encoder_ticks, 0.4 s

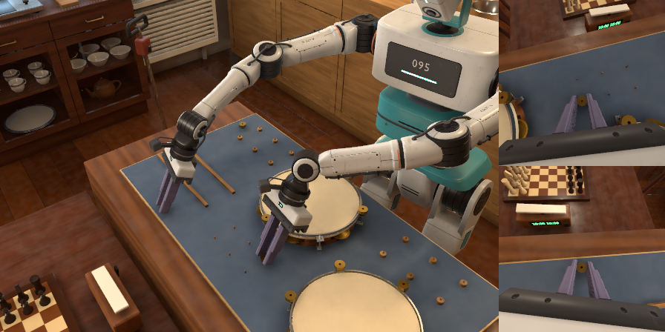R joints 88 26 -109 36 -90 55 -144, 736 -381 30, 41 -16 -90, -37 -93 -1, 24. L joints 87 -5 -102 45 -101 58 -138, 670 -49 31, 43 -11 -90, -26 -97 0, 24. Torso joints 386. Base. Camera 1224 536 953, -52 -58 -62, -72 69 -5
3049,2347,810,2453,1025,2672,408,24,3034,1991,883,2565,896,2713,473,24,386,0,0,2048

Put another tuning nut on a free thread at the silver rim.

3109,2386,802,2543,1009,2714,451,14,3061,2004,892,2596,904,2735,481,14,386,0,0,2048
